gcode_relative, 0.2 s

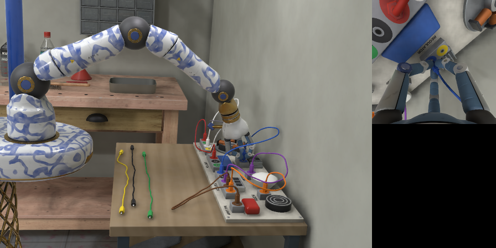R 706 215 54, 33 28 -90, 74 51 44, 6, tips 0 -10 143, 9 5 145, -11 7 145. Base. Camera 665 -1264 562, -10 96 -27, 99 13 6

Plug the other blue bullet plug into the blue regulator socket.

G91 G1 X0.9 Y0.4 Z-4.5 A0.0 B0.0 C0.0 S24.6
M100 (thumb) 0.0 7.2 -5.6
M100 (index) -8.6 -4.3 -12.0
M100 (middle) 8.8 -5.1 -13.7
